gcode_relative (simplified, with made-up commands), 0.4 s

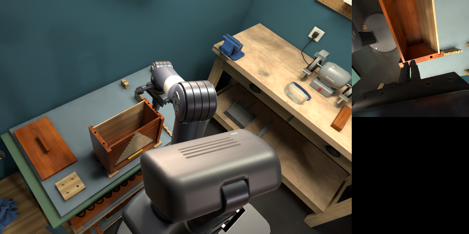R 402 -181 312, 0 0 -100, 100 0 0, 7. Base. Camera -57 300 1146, 35 -50 -79, -66 -73 17

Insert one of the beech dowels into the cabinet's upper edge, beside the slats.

G91 G1 X-0.5 Y-8.3 Z-13.6 A0.0 B0.0 C0.0 S0.0
